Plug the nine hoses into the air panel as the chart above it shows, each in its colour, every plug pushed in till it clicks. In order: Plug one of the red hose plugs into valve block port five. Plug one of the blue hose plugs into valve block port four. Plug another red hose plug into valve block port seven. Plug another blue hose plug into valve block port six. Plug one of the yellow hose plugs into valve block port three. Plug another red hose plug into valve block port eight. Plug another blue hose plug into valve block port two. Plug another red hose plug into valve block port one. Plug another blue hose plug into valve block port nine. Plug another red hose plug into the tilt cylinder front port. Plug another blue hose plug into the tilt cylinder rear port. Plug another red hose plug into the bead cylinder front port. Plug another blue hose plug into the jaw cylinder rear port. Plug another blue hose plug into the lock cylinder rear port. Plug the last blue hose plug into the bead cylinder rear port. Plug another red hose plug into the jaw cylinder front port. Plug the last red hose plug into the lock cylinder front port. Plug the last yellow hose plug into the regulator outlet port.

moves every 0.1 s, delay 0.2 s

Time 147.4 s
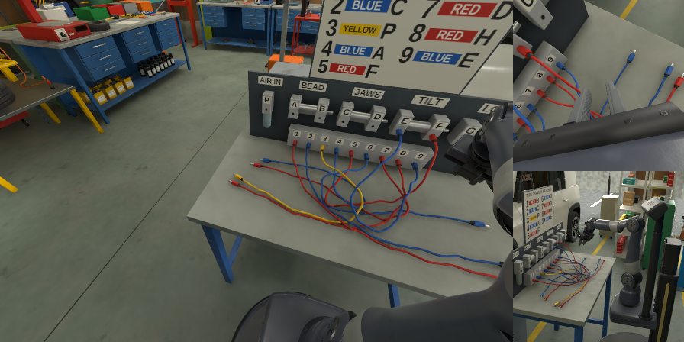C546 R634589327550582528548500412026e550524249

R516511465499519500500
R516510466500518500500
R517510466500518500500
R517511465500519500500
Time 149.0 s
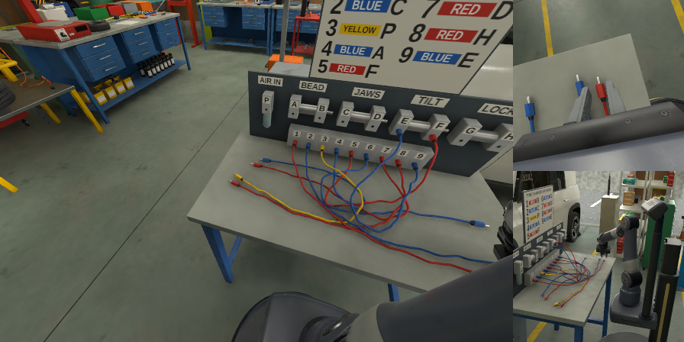C546 R657621281555582485474500403026e564525256

hold
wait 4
R501504501
R500509501
R500513500500499500500
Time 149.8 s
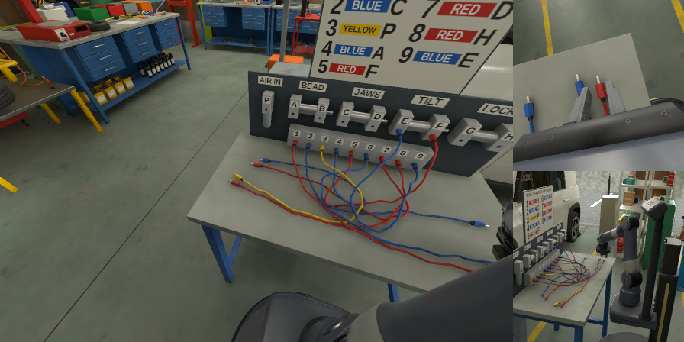C546 R657622281555582485474500403026e564525256

R500514499
R500513500
R500509500
R500505500
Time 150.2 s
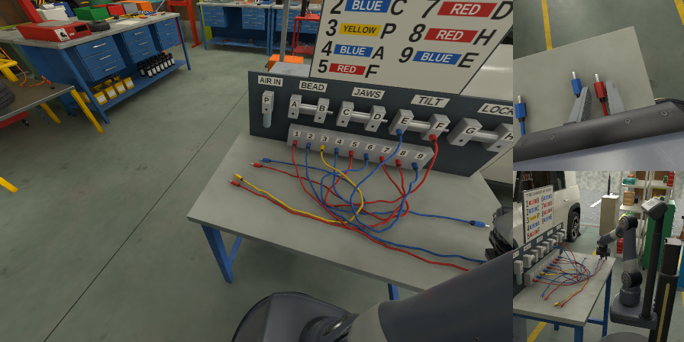C546 R657627281555582485475500403026e567526257

hold
hold
R499500500500500500473
hold
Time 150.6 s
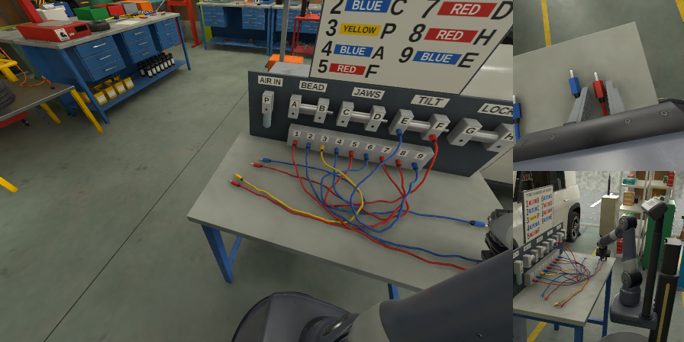C546 R657629281555582486475500403026e568527258

R500499500
hold
hold
hold
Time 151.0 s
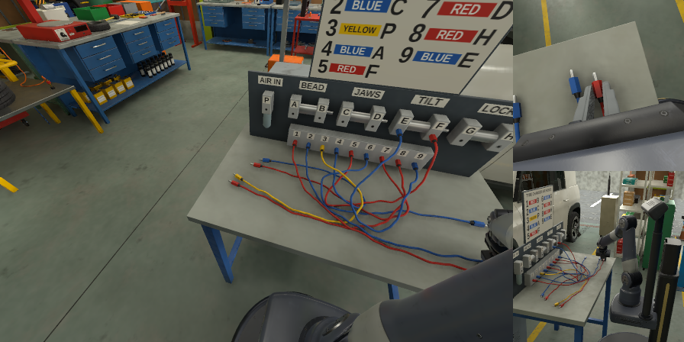C546 R656629281555582486475500403016e568527258

R500492500
R499481501500499500500
R495468505500496500500
R491460510500492500500
R487460517500487500500
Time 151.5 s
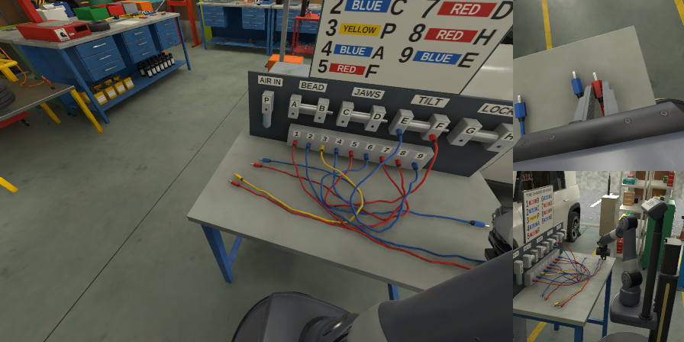C546 R656625282555582486475500403015e566526257

R484465522500483500500
R481467524500481501500
R480468524500481501500
R479469525500481500500
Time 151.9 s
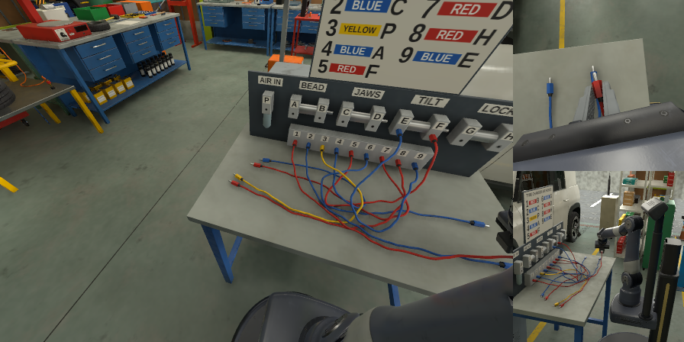C546 R651609288558582496493500400015e554524250

R477471525500481500500
R471473525501481501500
R466477524501482501500
R460481524500482501500
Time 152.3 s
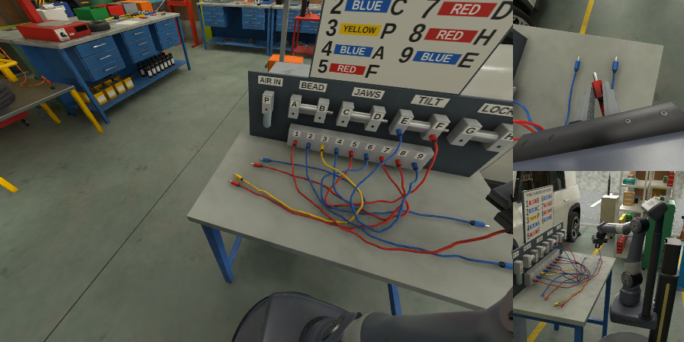C546 R643597298557582510519499402015e544524244

R455484524500481501500
R451488522500482500500
R449493520500484500500
R448497519500486501500
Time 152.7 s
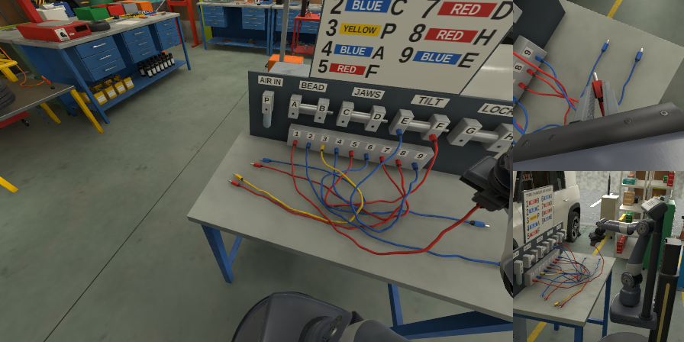C546 R625586310550582527548500412015e537525235

R447499518500487501500
R446499517501487501500
R447500517500486501500
R446500517500486501500
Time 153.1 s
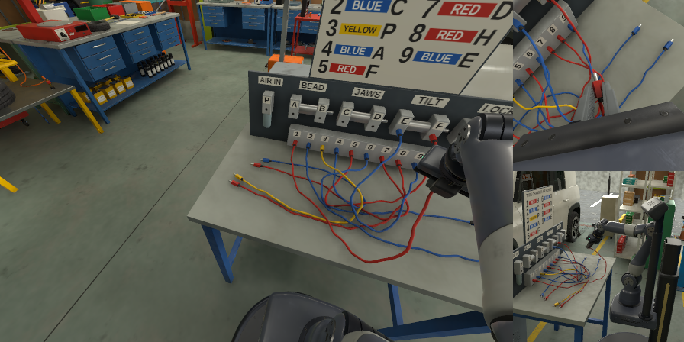C546 R602584318544582538567499425015e535527224

R447501518500487501500
R448500520500487501500
R449499523500487501500
R452499529500488501500
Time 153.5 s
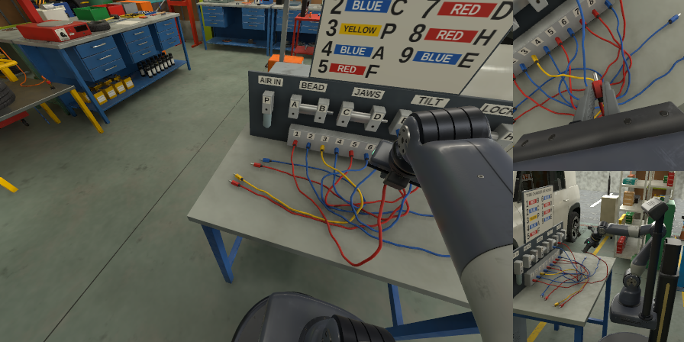C546 R579583326535582546580499441015e542529217

R457499536500489501500
R466499544501490501500
R475498550501492501500
R486497553500495501500
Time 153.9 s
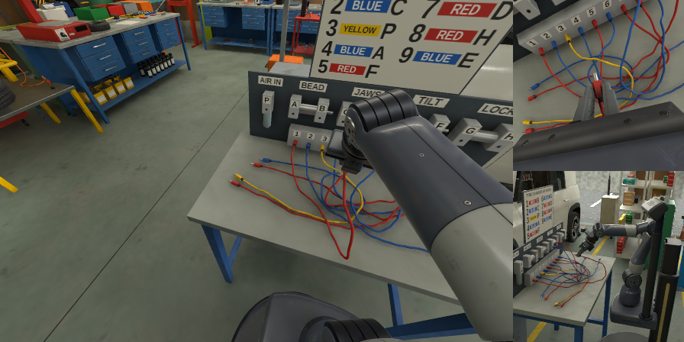C546 R558583338525582551590499456015e550526224

R495497555500496500500
R501498554501497500500
R503500552
R504505549501499500500
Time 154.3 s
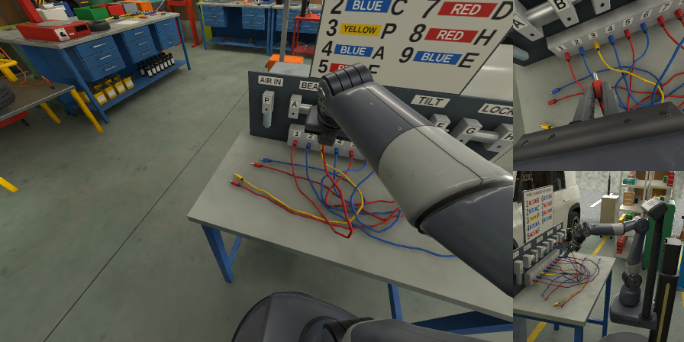C546 R550581360520582553594500465015e548524246

R506510544
R507515537
R507518530
R507516520
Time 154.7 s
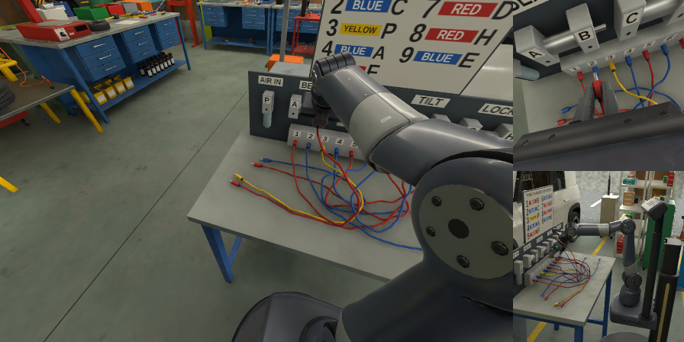C546 R552583381519582554594500467015e547526266

R505511512
R503505505
hold
R500500499500499500500
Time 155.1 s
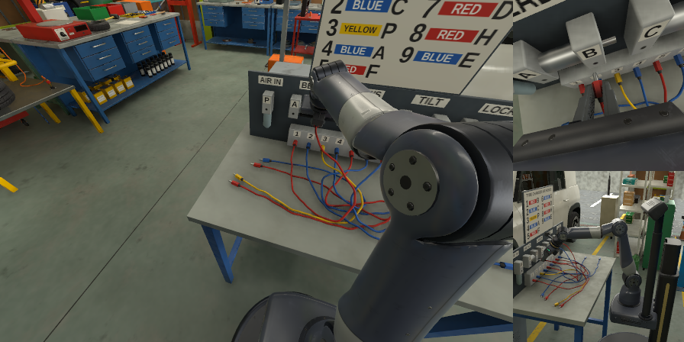C546 R554590391519582554594500467015e547529276

R500499499
hold
hold
hold
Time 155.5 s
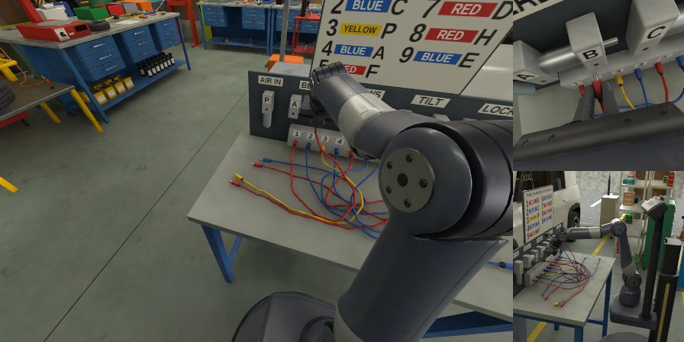C546 R554590392518582554595500468015e547529277

hold
R501499498
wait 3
R504499501
R507498504500499500500
R507498505
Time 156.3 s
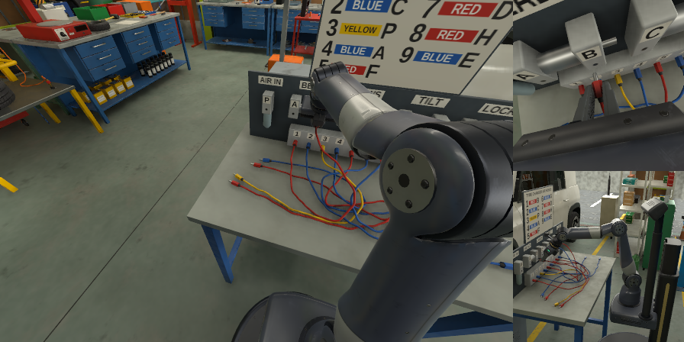C546 R554590391518582554595500468015e547529276

R504499505
R503499506
R503499507
R503499508
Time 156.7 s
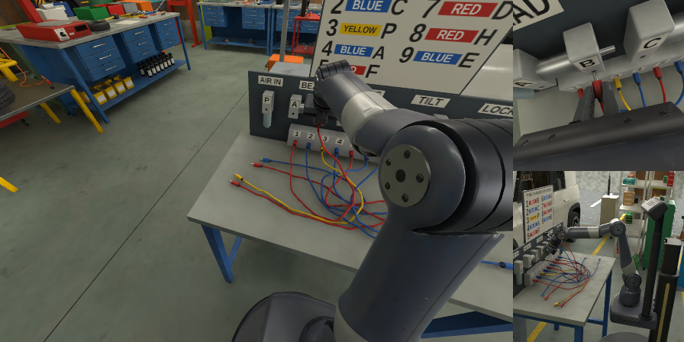C546 R557590393518582554595500469015e547529278

R504500509
R504500509
R504500510
R503500509
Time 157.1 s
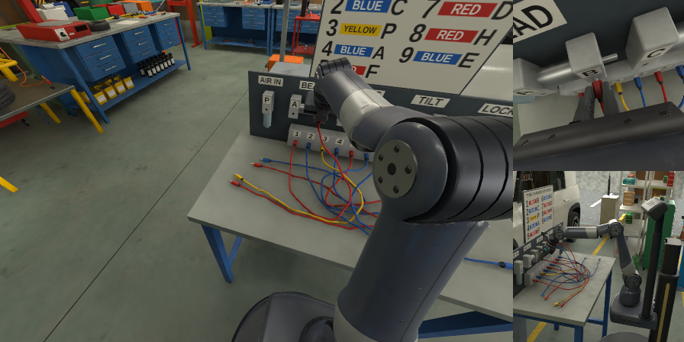C546 R558590397518582554595500469015e548531282

R503500506
R501500502
R500500499
R500500498
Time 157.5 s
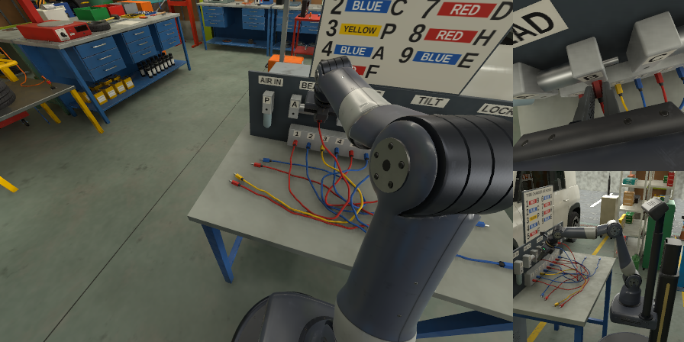C546 R558590398518583553595500469015e548531284

hold
hold
hold
R500500498500500500515
R500500498500500500511
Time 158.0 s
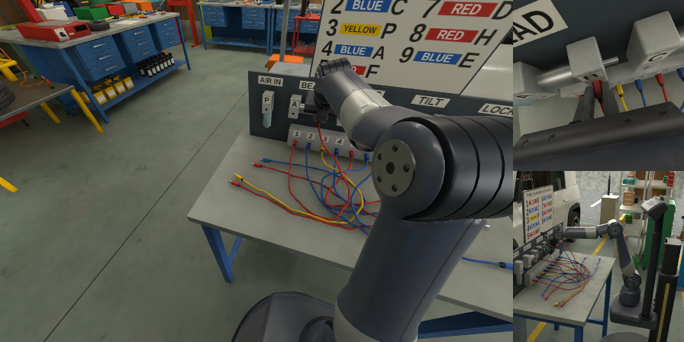C546 R558590397518582554595500469015e548531282

hold
hold
R501497499
R499492494
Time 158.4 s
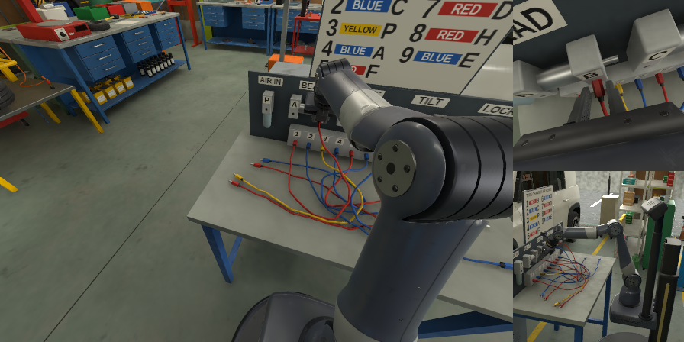C546 R558590397518582554595500469026e548531282

R498485487
R498475476500501500500
R502470466500504500500
R516478459500509500500
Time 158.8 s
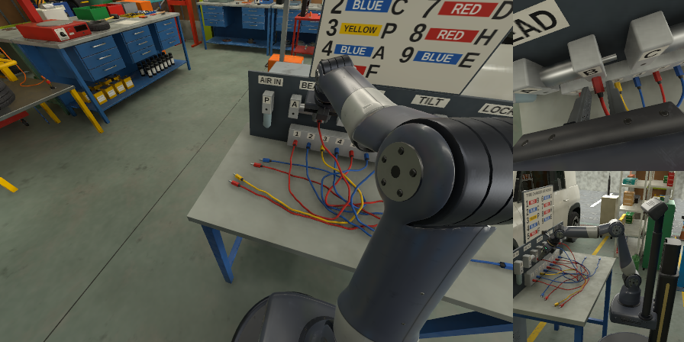C546 R557587395518582554595500469026e548530279

R531492458500514500500
R540502459500517500500
R543507460500518500500
R544509461500518500500
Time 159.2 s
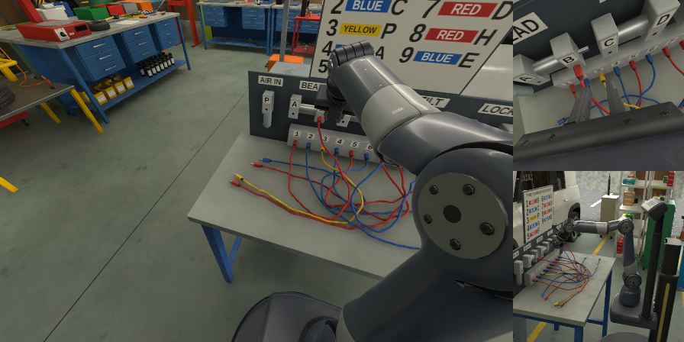C546 R562578381523582553592500460026e548525264

R544509462499518500500
R543509462499518500500
R544510461500518500500
R544509461500518500500
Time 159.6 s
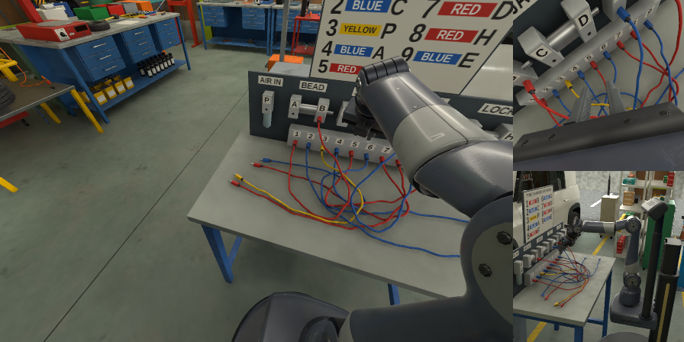C546 R582582362537582544576500435026e549524253

R544509461499518500500
R543509461499518500500
R544509461500518499500
R544509461500518499500
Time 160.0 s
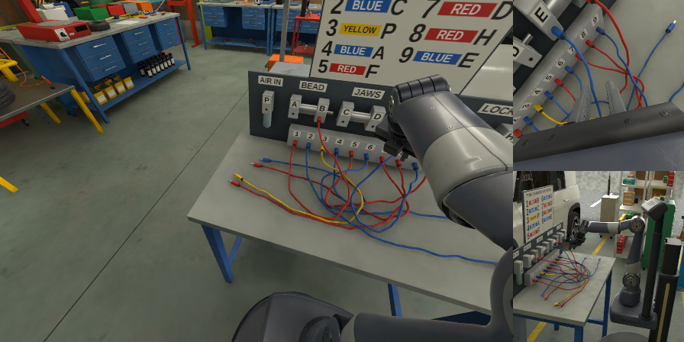C546 R601586345547582532556501417026e548524247

R544510461499519500500
R544509462499518500500
R544510462500518499500
R543509462500518499500
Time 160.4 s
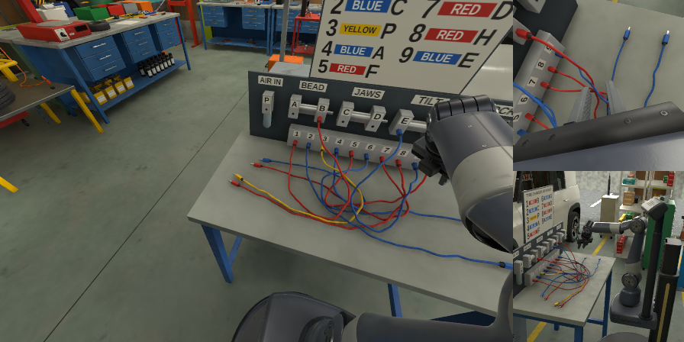C546 R620590328554582518532501405026e548524246

R543509462499518500500
R543510462499517500500
R542513463500517499500
R537518467500514499500
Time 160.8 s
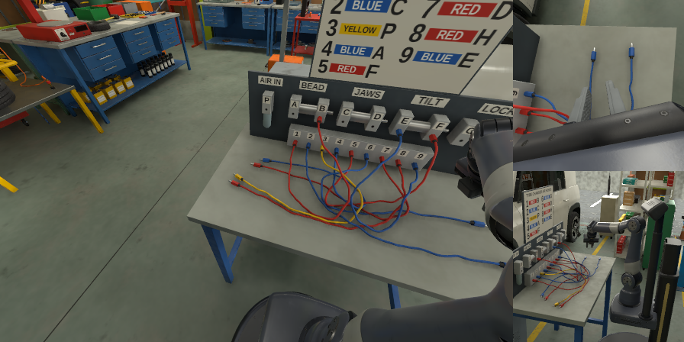C546 R638594312557582503505500400026e551524249

R533523471499511500500
R527529477499508500500
R522533482500505499500
R517535486500503499500
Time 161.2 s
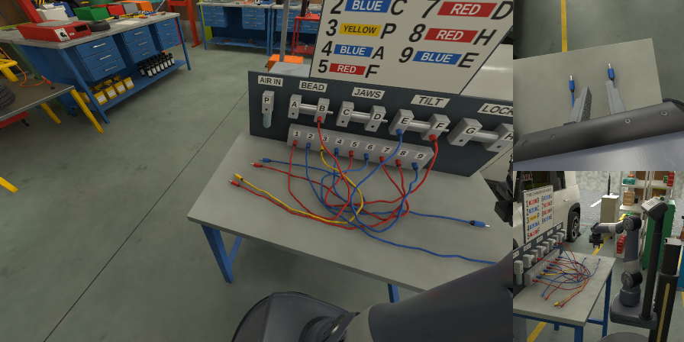C546 R654602297556582491484500401026e558525254

R513534489
R509527493
R505518495
R502508498
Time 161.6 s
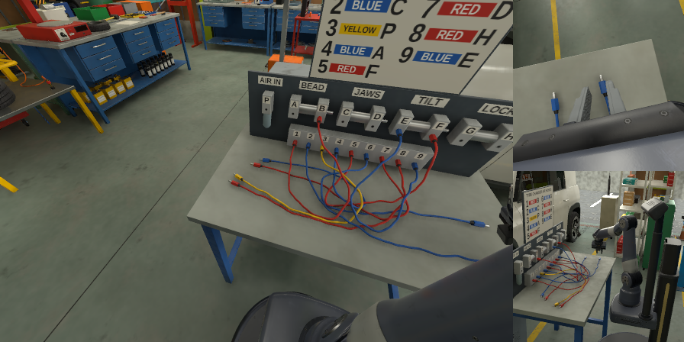C546 R661617290556582488479500402026e567526258

hold
hold
hold
hold
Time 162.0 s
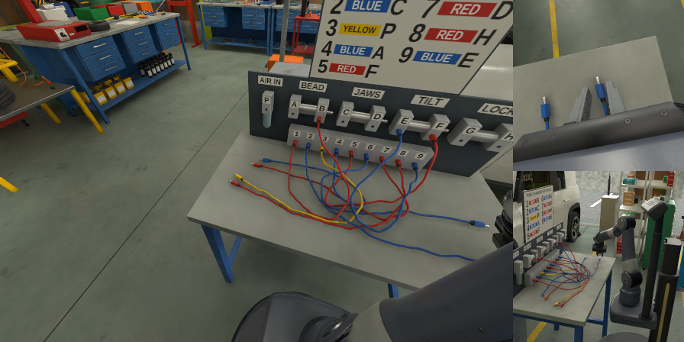C546 R663622289556582488479500402026e570527260

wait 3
R499504501
R499509501
R500512500
R500513500
R500513500
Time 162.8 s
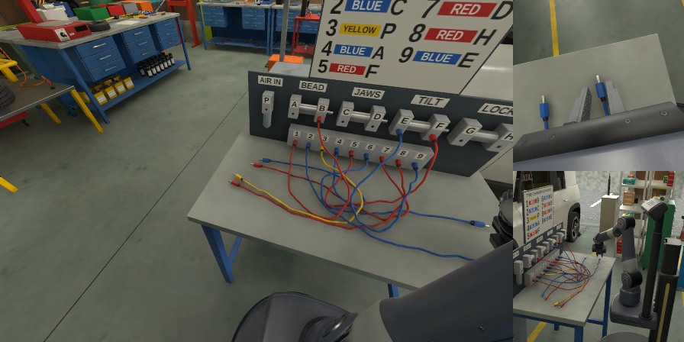C546 R663623290556582488479500402026e571528260

R499510500
R499505499
hold
hold
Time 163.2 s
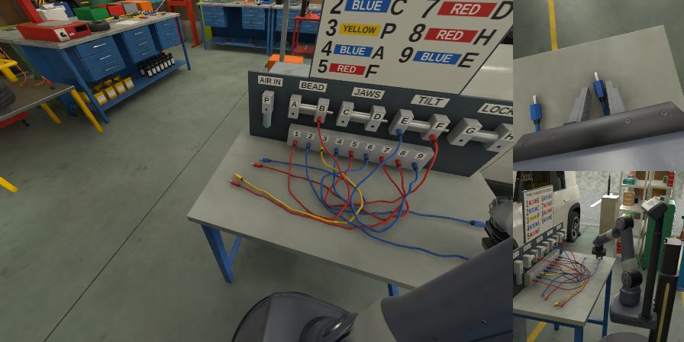C546 R663628290556582488479500402026e573529262

R500499500500500500473
hold
hold
R500500500
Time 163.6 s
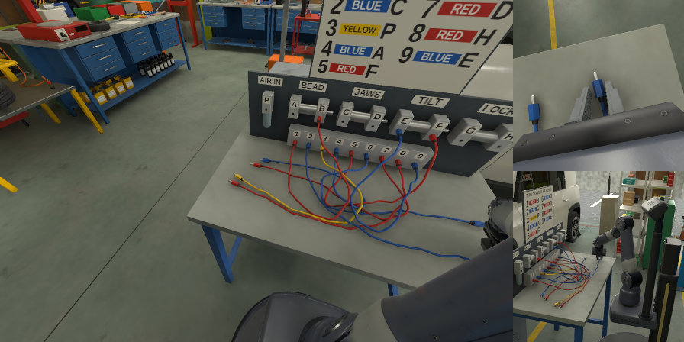C546 R663629289556582488479500402020e573529262

hold
hold
R500492500
R499482501500499500500
R496469504500496500500
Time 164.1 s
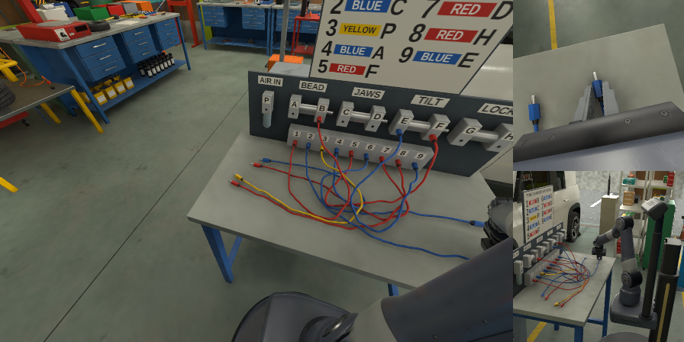C546 R663629290556582488479500402015e573529262

R493461507500493500500
R488460513500488500500
R485464517500484501500
R483466519500482501500
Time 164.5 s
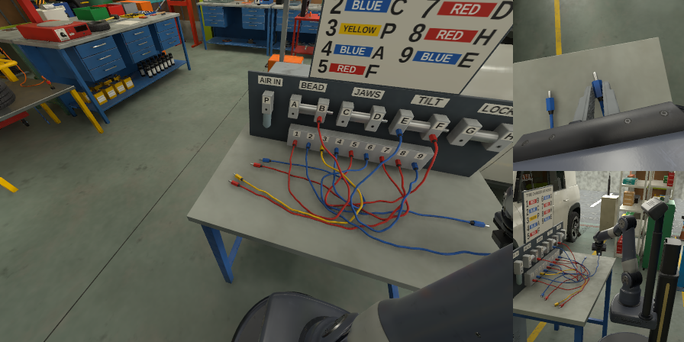C546 R661617291557582491485500401015e566526258

R483467520500481500500
R481469521500481500500
R478472520500482501500
R473474520501482501500
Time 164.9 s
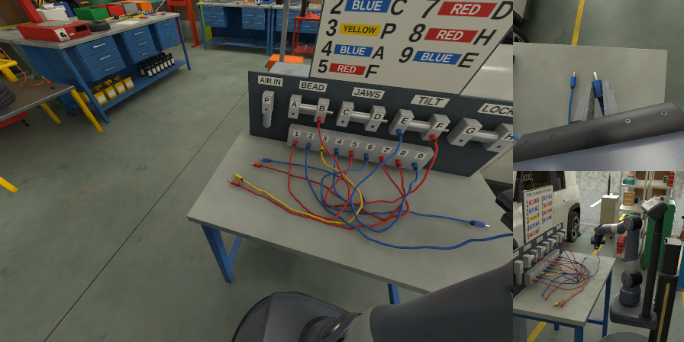C546 R655603298557582504507500400015e556524252

R469476521501481500500
R464480521500481500500
R459484520500482501500
R454488520500483501500
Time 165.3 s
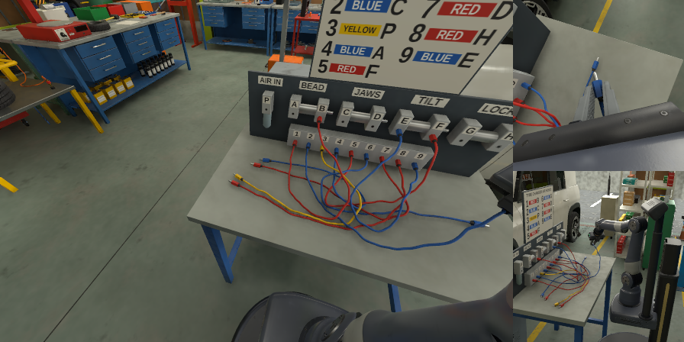C546 R643590309553582522538500407015e547524246

R450492519500483501500
R448496518500484501500
R447498517500485501500
R448499517500485501500
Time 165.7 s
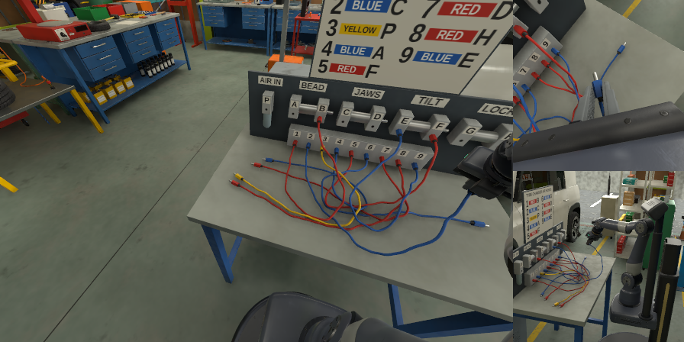C546 R624584317546582535561500421015e539524237

R448500517501485501500
R449500518501486501500
R448500519500486500500
R451499523500486500500
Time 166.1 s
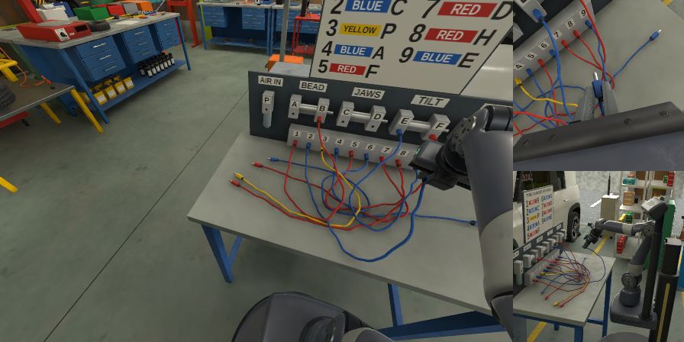C546 R601583325537582544577500436015e537526227

R454498529500487501500
R461498537500488501500
R469498544500490501500
R480497550500492501500
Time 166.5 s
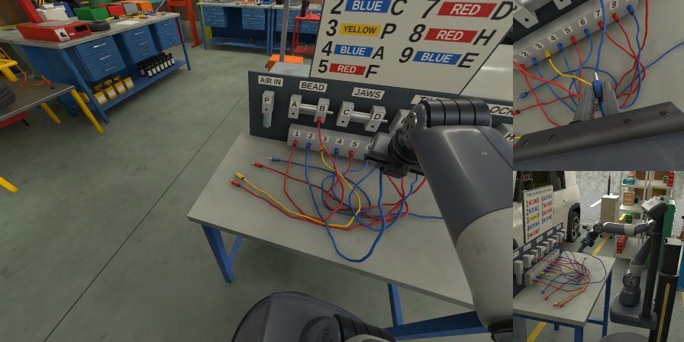C546 R579583335527582551589499454015e542526224

R491496552501495501500
R498498553501497500500
R502500550501498500500
R504505547
